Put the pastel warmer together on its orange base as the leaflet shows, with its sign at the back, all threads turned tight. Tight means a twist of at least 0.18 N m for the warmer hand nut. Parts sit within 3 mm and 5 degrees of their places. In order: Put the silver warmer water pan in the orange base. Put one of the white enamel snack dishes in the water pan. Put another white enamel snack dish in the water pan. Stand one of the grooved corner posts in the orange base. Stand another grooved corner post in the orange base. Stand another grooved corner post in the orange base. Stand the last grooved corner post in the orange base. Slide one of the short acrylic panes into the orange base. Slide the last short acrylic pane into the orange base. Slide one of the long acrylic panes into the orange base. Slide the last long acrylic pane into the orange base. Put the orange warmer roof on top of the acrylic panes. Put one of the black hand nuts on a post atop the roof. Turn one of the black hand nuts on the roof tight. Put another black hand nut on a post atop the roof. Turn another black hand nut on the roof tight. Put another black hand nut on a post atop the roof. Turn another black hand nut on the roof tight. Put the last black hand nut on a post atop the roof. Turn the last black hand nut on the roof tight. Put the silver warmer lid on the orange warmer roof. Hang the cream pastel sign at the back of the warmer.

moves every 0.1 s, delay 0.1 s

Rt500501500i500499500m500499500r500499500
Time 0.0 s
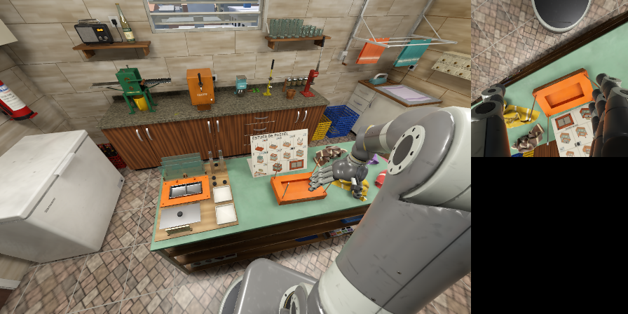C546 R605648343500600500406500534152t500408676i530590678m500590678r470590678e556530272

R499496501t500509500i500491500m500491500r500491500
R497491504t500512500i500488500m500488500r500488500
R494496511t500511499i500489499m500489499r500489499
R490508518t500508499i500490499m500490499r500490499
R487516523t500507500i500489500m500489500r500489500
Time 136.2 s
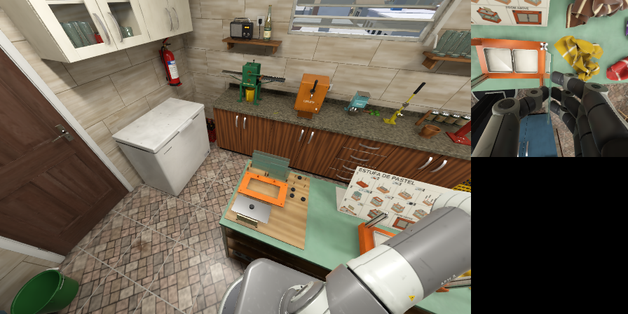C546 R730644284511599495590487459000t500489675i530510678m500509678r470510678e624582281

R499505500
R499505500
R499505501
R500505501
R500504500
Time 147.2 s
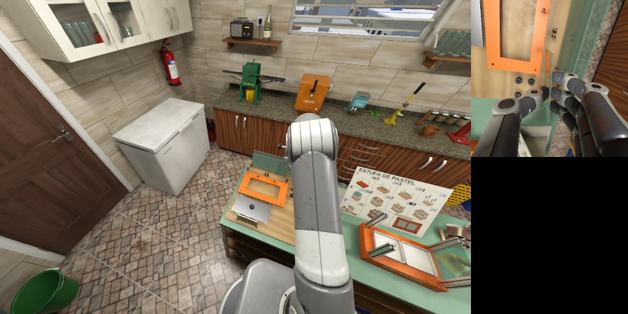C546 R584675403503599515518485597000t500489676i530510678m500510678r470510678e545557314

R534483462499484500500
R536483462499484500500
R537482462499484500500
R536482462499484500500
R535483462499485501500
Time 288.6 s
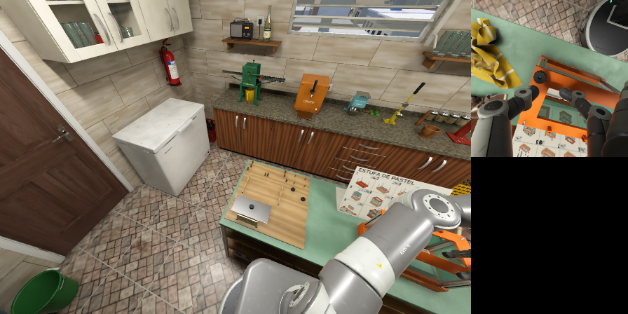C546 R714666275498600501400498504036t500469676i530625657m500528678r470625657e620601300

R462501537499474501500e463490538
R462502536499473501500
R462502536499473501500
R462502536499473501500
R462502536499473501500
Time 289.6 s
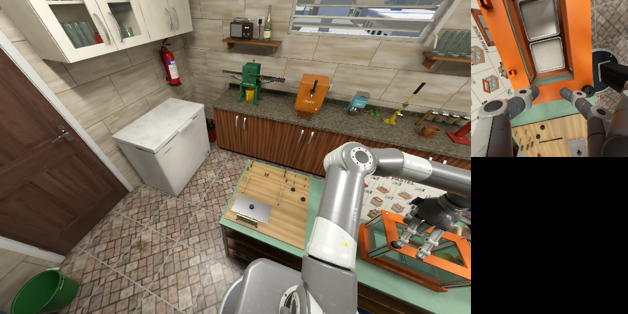C546 R673668314500600498445498416036t500469676i530625657m500529678r470625657e576586326

R463503537500474501500
R463504537500474500500
R463507537500474500500
R464511536500475501500
R465517534500476501500
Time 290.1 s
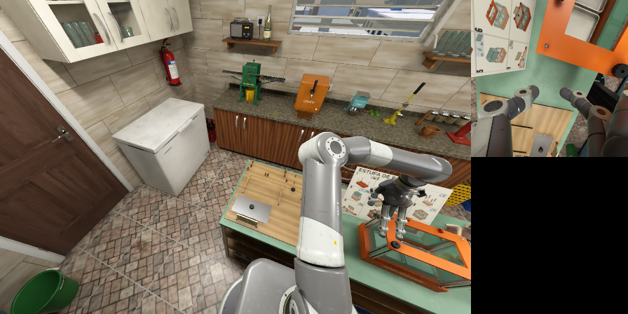C546 R653672334501600497493497400036t500469676i530625657m500529678r470625657e557579328

R467522533500476501500e475503504
R467524532500476500500e477506505
R468525532500477500500e478506504
R468525532501477500500e481505503
R468525531501477500500e482506502
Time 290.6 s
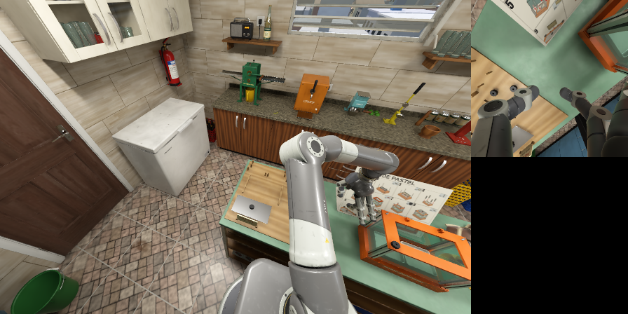C546 R635685353501600498538498407036t500469676i530625657m500529678r470625657e544582330

R468525531500478500500
R467526532500477500500
R467526532500477500500
R468525532501477500500
R468525532501477501500
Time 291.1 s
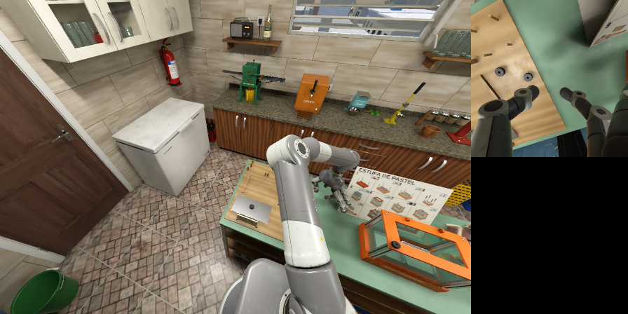C546 R617699370502600498574497433036t500469676i530625657m500529678r470625657e536586332

R468525531500477501500
R468525532500477500500e488515504
R468524531501478500500e488516504
R471522528501480500500
R476520524501483500500
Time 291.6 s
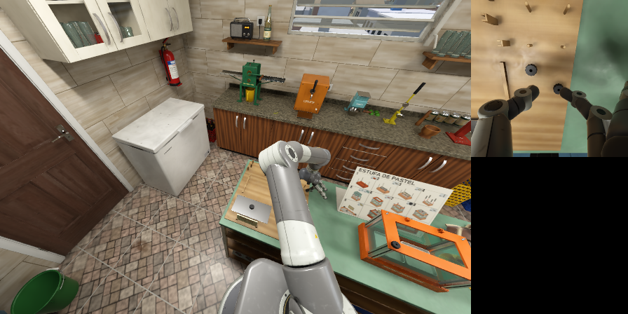C546 R600712387502600498595498470036t500469676i530625657m500529678r470625657e531595334

R483516518501487500500
R489512511501492500500
R494506505
hold
R501499499500500500500
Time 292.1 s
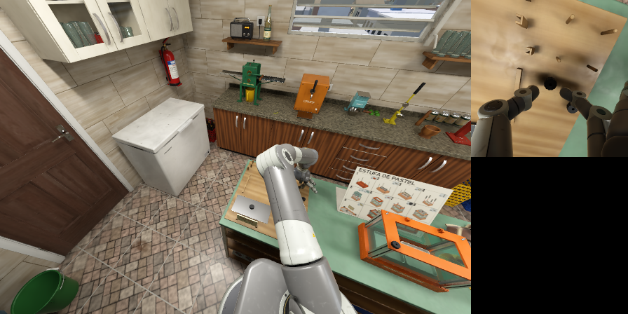C546 R594718392502600499598498483036t500469676i530625657m500529678r470625657e530598335

hold
hold
R501509501
R502517502501500501500
R502519502
R501514501
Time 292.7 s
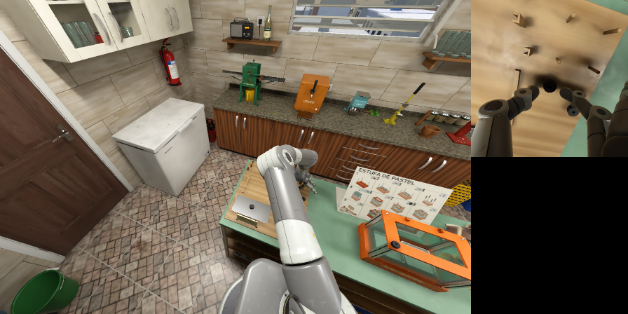C546 R594723393501600500599499483036t500469676i530625657m500529678r470625657e533602336

R500507499
R500502499
R500500500
Rt500504500m500495500
Rt500512500m500488500
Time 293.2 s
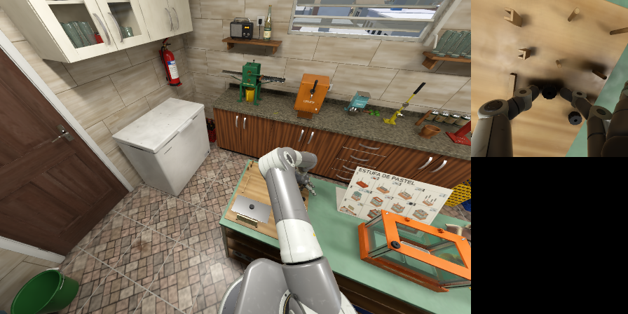C546 R594726393501600500599499483035t500470676i530625657m500528678r470625657e533603336

Rt500503499i500499500m500495498r500499501
Rt500502500i500500499m500497500r500500499
Rt500501500i500500499m500497499r500500499
Rt500507499i500498502m500490498r500497502
Rt500511497i500496504m500484495r500495504
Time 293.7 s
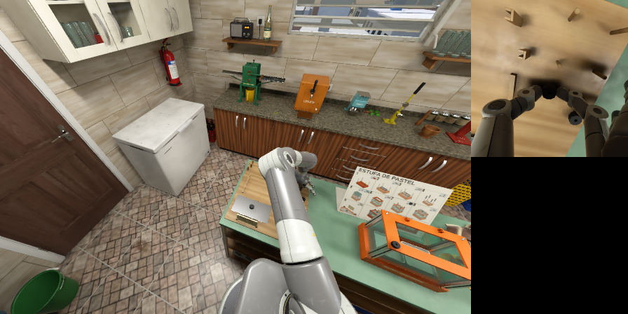C546 R594725393501600500599499483021t500476676i530624657m500520678r470624657e533603336

Rt500512496i500493506m500482493r500494505
Ri500492506r500492506
Rt500511496i500492506r500492506
Ri500492506r500492505
Ri500492505r500492505
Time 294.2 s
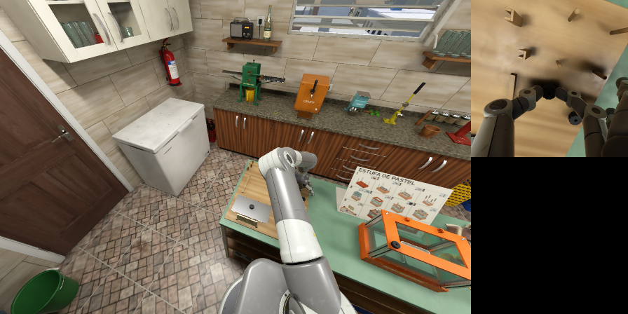C546 R594725393501600500599499483019t500477675i530613666m500519678r470613665e533603336

Ri500492505r500492505
R500498500i500492505
R501488500500498500500i500492505r500495503
R504476500500494500500i500492505r500494503
R510465500500481500500i500492504r500494503e506476495
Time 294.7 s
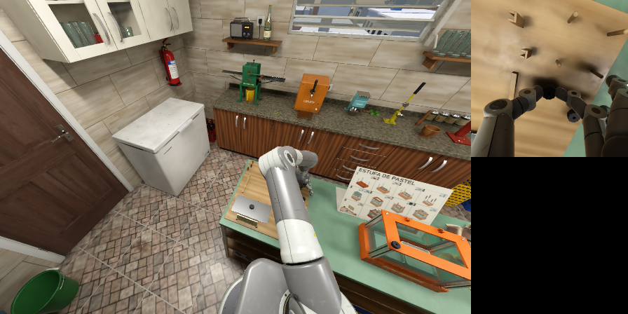C546 R595720393501600500599499487019t500477675i530601673m500519678r470604671e533599335

R517458501500468500500
R520455501500462500500i500496502r500497502
R521454501500460500500i500497501r500497502
R521454501499460500500
R521454501499460500500r500496502
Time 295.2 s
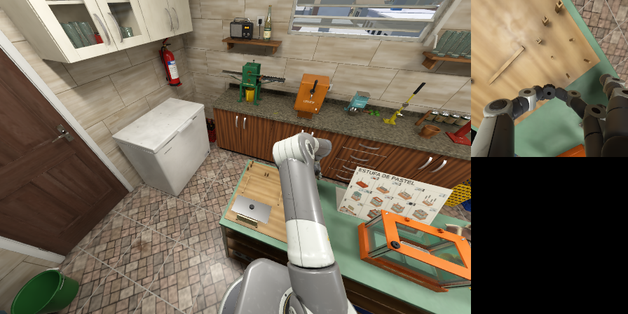C546 R605696394501600502584498554019t500477675i530594676m500519678r470598674e544581330

R520455501500460500500e523475486
R521454501500459500500e522478486
R521454501499459500500
R520455502499461500500
R518460501500465500500
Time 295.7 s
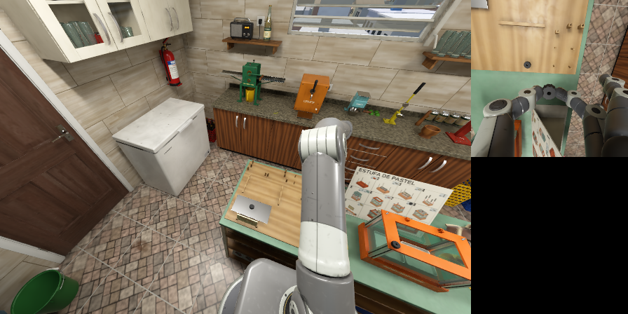C546 R617671394500600502522498598019t500477675i530594676m500519678r470595675e557568322

R515465501500470500500
R511474500500477500500
R508482501499483500500
R505491500499491500500
hold
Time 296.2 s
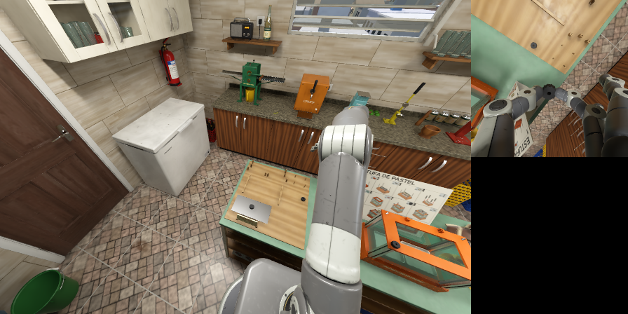C546 R622658395500600502482498598019t500477675i530594676m500519678r470595675e564564318

hold
hold
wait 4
R500501500
hold
R500500500
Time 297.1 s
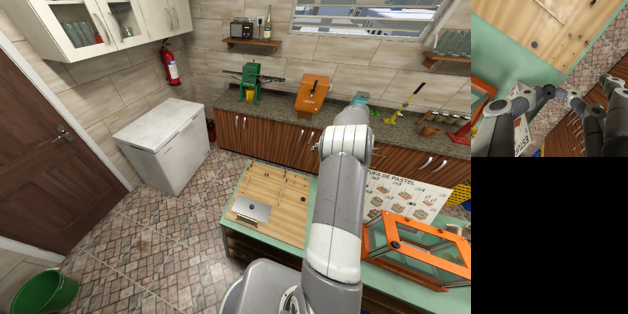C546 R622658395500600502483498598019t500477675i530594676m500519678r470595675e564565318

hold
B497500496
B490500484
B479501467
R502498497 B469501452
R503498496 B462502442
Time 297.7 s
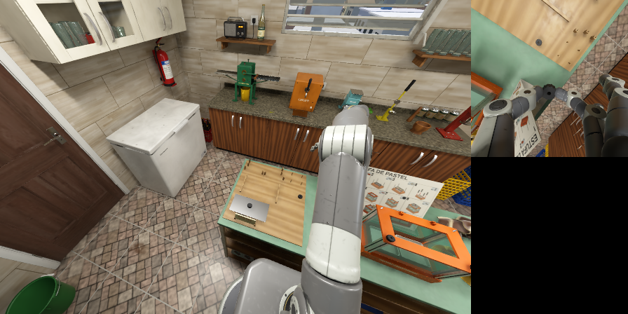C546 R622658394500600501483499598019t500477675i530594676m500519678r470595675e565565315

R500499498501500501500 B458503435
B456503433
B459502439
B465502448
B473501459
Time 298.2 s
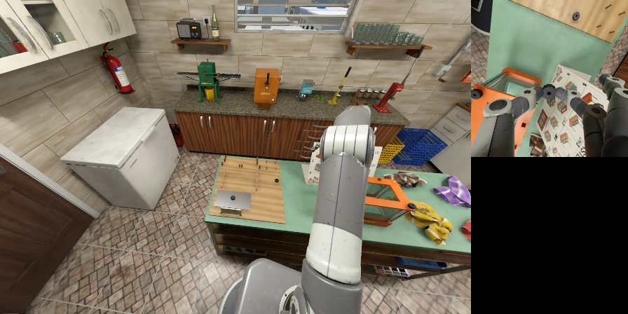C546 R623658395499600502483497598019t500477675i530594676m500519678r470595675e565565316

B484501476
R499501502 B495500489
R498501503 B507500486
B518500471
R503501501 B526499454
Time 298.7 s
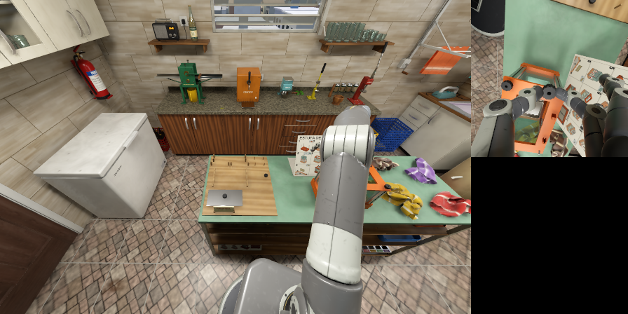C546 R622658395499600502483497598019t500477675i530594676m500519678r470595675e567564319

R505501500 B532499442
B534498440
R500500500 B531499444
B525499456
R498499499 B516500471
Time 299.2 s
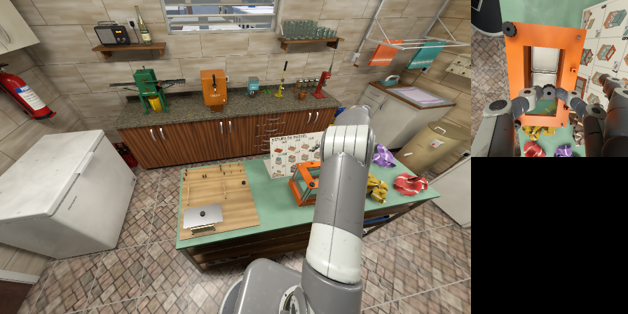C546 R623659394499600502483498598019t500477675i530594676m500519678r470595675e566565318

R498498499
R496498499
hold
hold
hold
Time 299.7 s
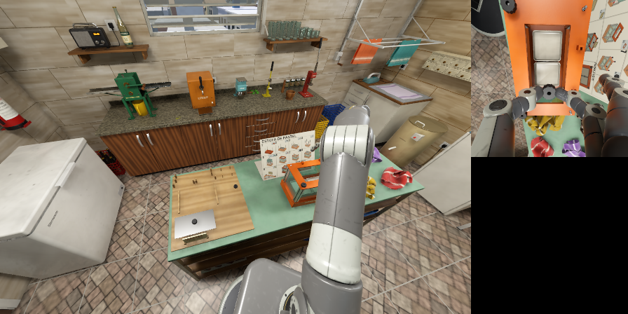C546 R622658395499600502483498598019t500477675i530594676m500519678r470595675e564564318

hold
hold
B502500500
B513500500
B528500501
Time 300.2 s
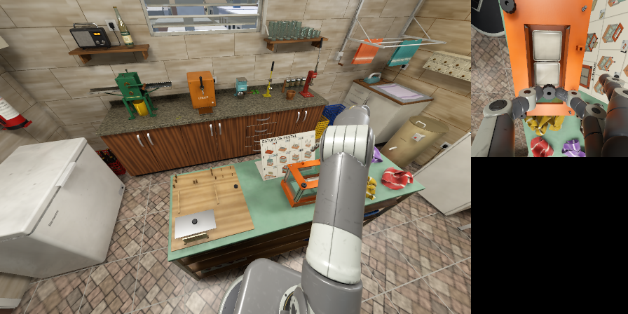C546 R622658395499600502483498598019t500477675i530594676m500519678r470595675e565564320

B539500500
B540500499
B532500499
B517500500
hold
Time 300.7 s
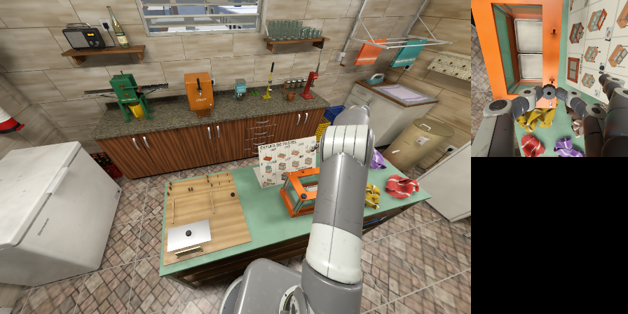C546 R622658394499600502483498598019t500477675i530594676m500519678r470595675e564565317

hold
hold
hold
hold
hold
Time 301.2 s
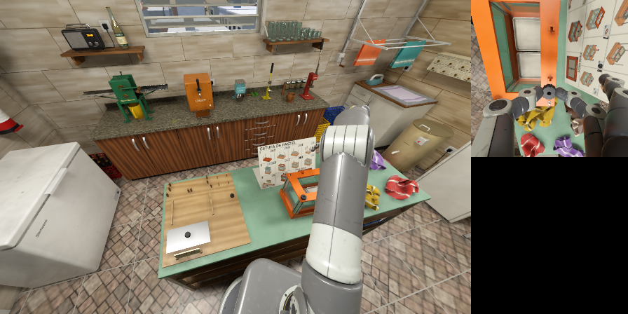C546 R622658394499600502483498598019t500477675i530594676m500519678r470595675e564564317

hold
hold
R501493500500497500500
R503488500500492500500
R508493501500483500500
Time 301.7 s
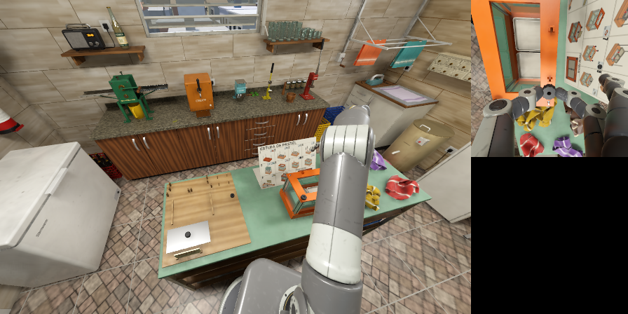C546 R623656394499600502479498598019t500477675i530594676m500519678r470595675e565564317

R512502503500473500500
R516508504500465500500
R518510504500459500500
R518510503500457500500
R518509503501457500500
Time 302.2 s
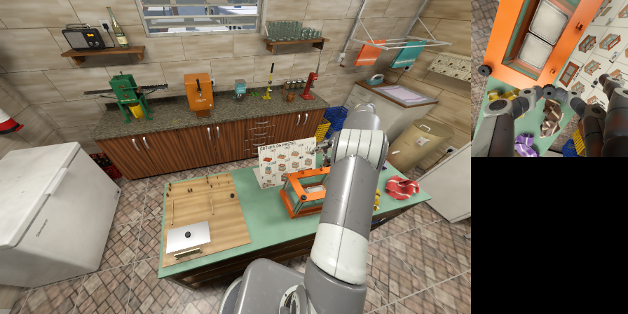C546 R630658396498600501426498568019t500477675i530594676m500519678r470595675e576570317

R518510503501458500500
R518510503501459500500
R516509504500463499500e515518504
R514507503500468499500e511516504
R510505502501475500500
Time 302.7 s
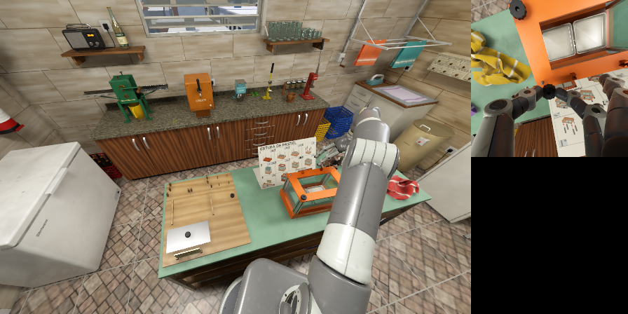C546 R639663398498600499400498498019t500477675i530594676m500519678r470595675e586579318

R508503501501482500500
R504502500500491500500
hold
hold
hold
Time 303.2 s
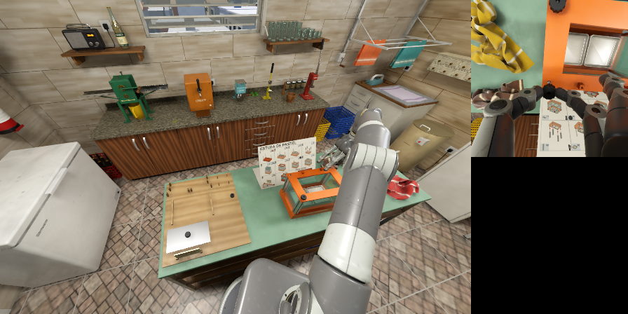C546 R642665398498600499403498476019t500477675i530594676m500519678r470595675e588581318

R500500500500500500500
R500500500
R500503500500499500500
R500509500
R500514500
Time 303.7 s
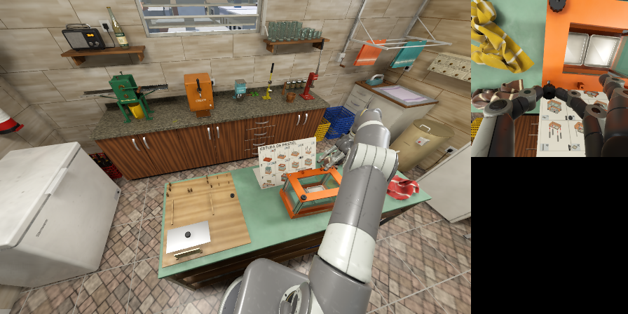C546 R642666399498600499403498475019t500477675i530594676m500519678r470595675e588582319

R500514500
R500509500
hold
hold
hold
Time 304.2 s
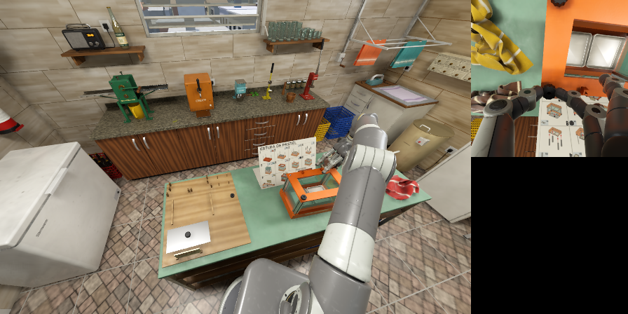C546 R642671399498600499403498475019t500477675i530594676m500519678r470595675e589583319

hold
R500500500
R500503500
R500505500
R500506500500499500500
R500505499
R500505499
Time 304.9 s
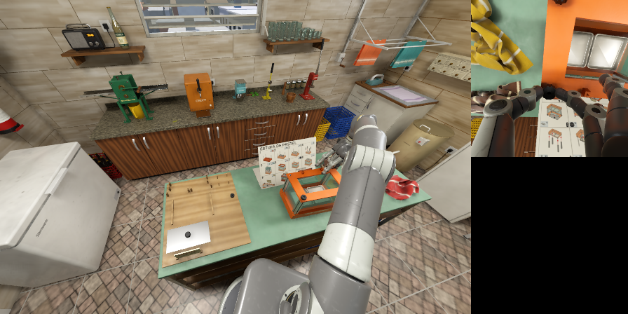C546 R642673399498600499403498474019t500477675i530594676m500519677r470595675e589584319

R500503500
hold
hold
R501500498500512500500
R501500499500525500500t500514495i500501500m500479492r500499501
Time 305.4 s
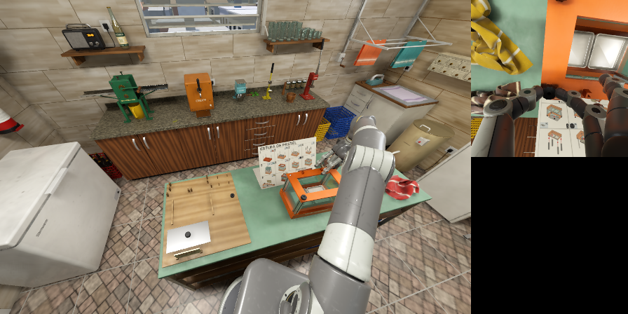C546 R642674399498600500402498481019t500477675i530594676m500519677r470595675e589584319

R500500499500538499500t500515494m500478491
R500500499500548499500
R500500500500552500500
R501500500500552500500e490502506
R501500500500552500500
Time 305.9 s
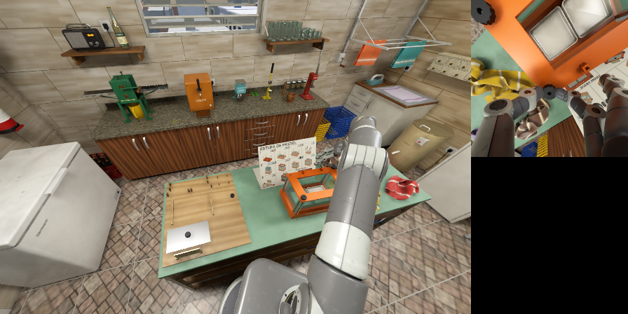C546 R642674399498600501422498563018t500478675i530595676m500519678r470594676e584583322

R501500500500552500500
R501500500500551500500
R501500500500551500500
R502500500500552499500
R502500500500552499500e489506509
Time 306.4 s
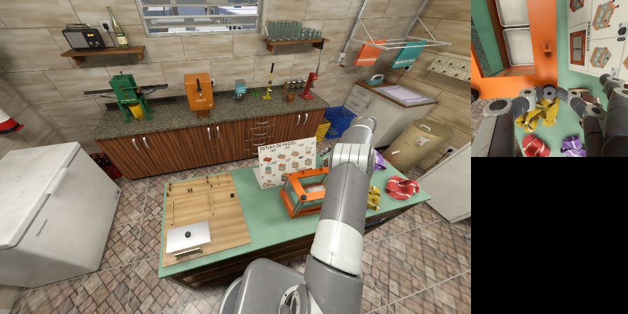C546 R642674399500600502511498599018t500478675i530595676m500519677r470594676e580584324

R502500500500552500500
R502500500500551500500
R503500500500551500500
R503500499500552500500
R503500499500552500500
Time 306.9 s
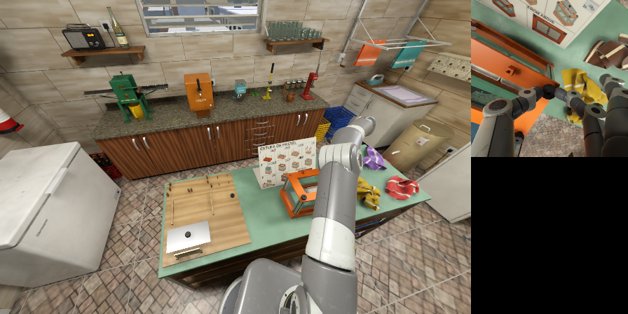C546 R643674399501600501589498545018t500477675i530595676m500518677r470594676e575588328

R503500499500552500500e493512507
R502500499500551500500
R502500499499551499500
R502500498499552500500
R502501498500552500500
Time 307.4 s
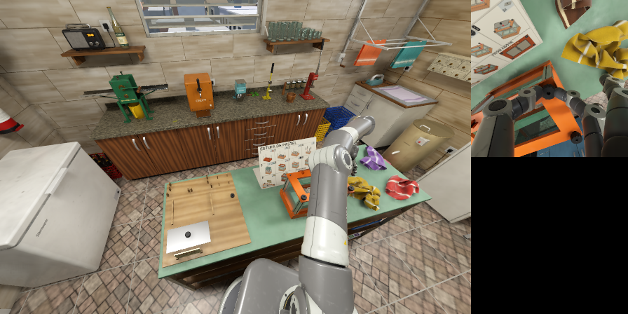C546 R643674399501600499587498450018t500477675i530595676m500518677r470594676e572594331

R502500498500551499500
R502500498500552500500
R502501498500552500500
R502501498500552500500e497513504
R501500498500552500500
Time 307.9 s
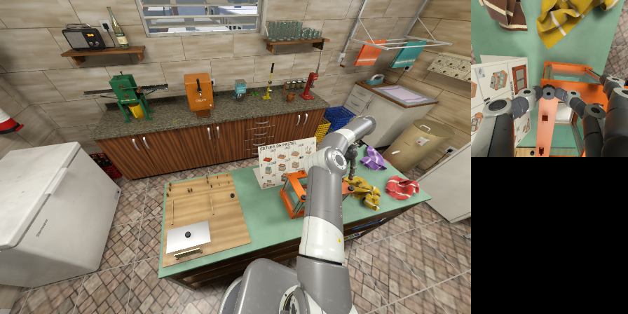C546 R642674399500600498505498400018t500477675i530595676m500518677r470594676e570600333

R501500498500552500500
R501501498499551500500
R501501498499544500500
R501500498500534500500
R502500498500520500500
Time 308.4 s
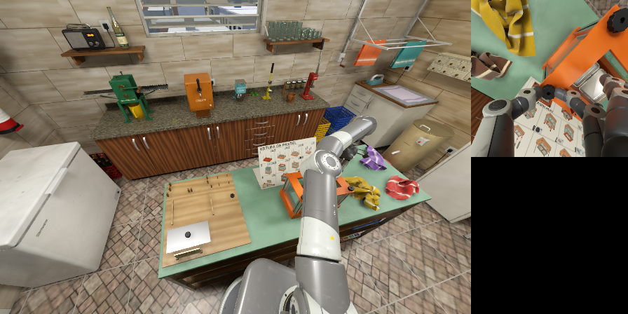C546 R642674399499600499428498431018t500477675i530595676m500518677r470594676e569604334

R502500498500508500500
hold
hold
R500500500500500500500
hold
hold
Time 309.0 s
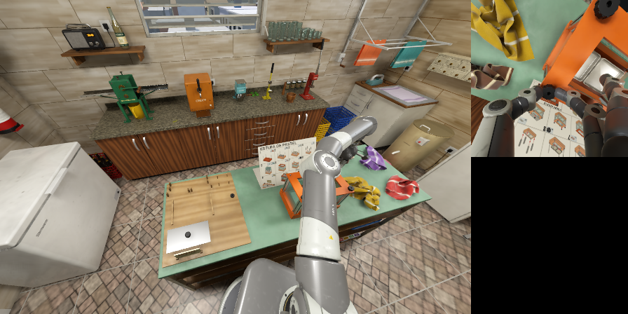C546 R642674399498600499422498437018t500477675i530595676m500518677r470594676e569604334

hold
R501500498500499500500t500512496m500484494
R502500498500497500500t500504499m500494498
R502500498499491500500t500499500m500501500
R502500498499482500500t500498500m500502500
R502500499500467500500t500497500m500503500
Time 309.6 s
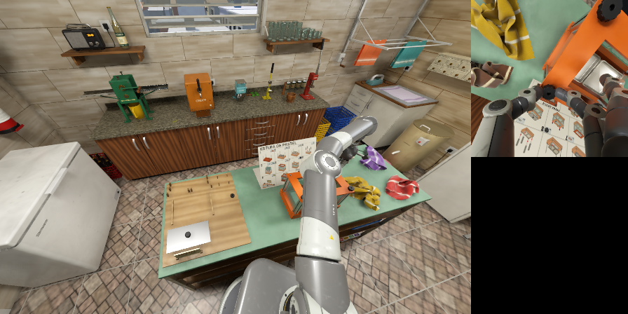C546 R642674398498600498429498429021t500476676i530595676m500520678r470594676e570604334

R501499499500453500500t500496500m500504500
R500498500500448500500t500494500i500514492m500507500r500514492
R500499500500448500500t500494500i500517491r500520489
R500499500500448500500i500520488m500504500r500522487e499492498
R500500500500448500500t500499500i500516489r500517488
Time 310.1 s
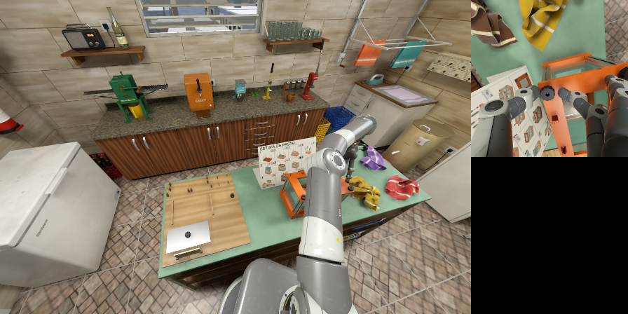C546 R643674398500600498512498401035t500469676i530608669m500527678r470609669e571598332

R500500500500448500500t500501500i500513490r500511491
R500500500500448500500r500507494
R500499500500448500500i500505496r500504496
R500499500500448500500
R500499500500448500500r500502499
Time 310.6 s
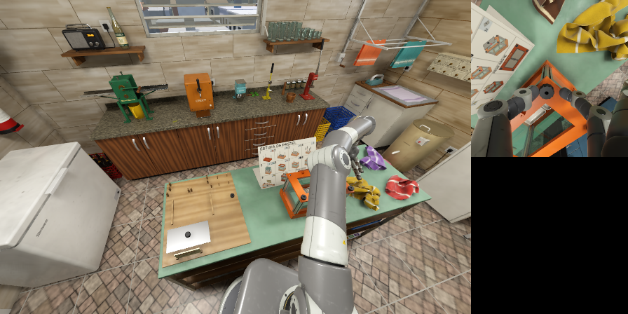C546 R643674398502600499590498457035t500469676i530624658m500528678r470623658e572591330

R500500500500448500500r500501500e504492497
R500500500500448500500i500501499
R500500501500448500500r500499501
R500499500500449500500
R500500500500448500500
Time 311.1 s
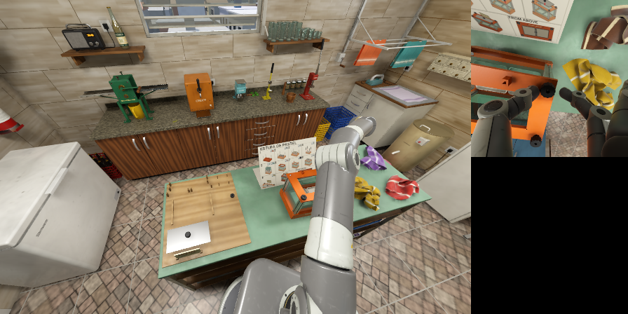C546 R643674399502600501585498553035t500470676i530623658m500528678r470625657e575586327

R500499500500448500500i500502498
R499500500500448500500
R500499500500448500500
R500500500499448500500e509500496
R500500500499448500500
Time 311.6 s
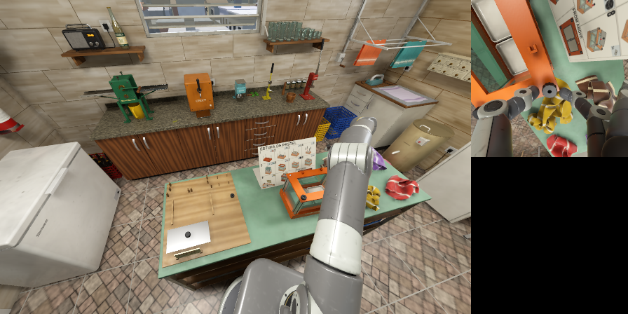C546 R643674399500600502501498600035t500470676i530623659m500528678r470625657e581584323

R500501500500448500500
R500500499500449500500
R500499499500448500500
R499499500500449500500
R500500500500457500500
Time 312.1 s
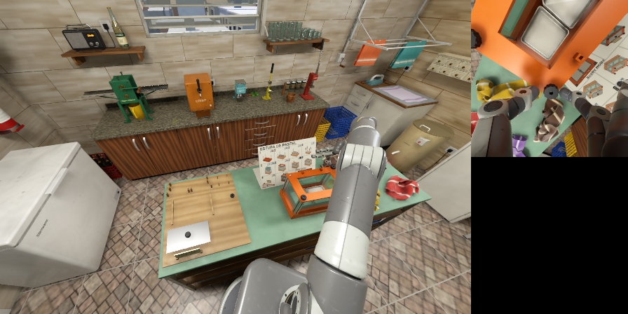C546 R643674399498600501416498555035t500470676i530623659m500528678r470625657e587583320

R500500500500468500500
R500500500500481500500
hold
hold
Rt500502500i500502498m500498500
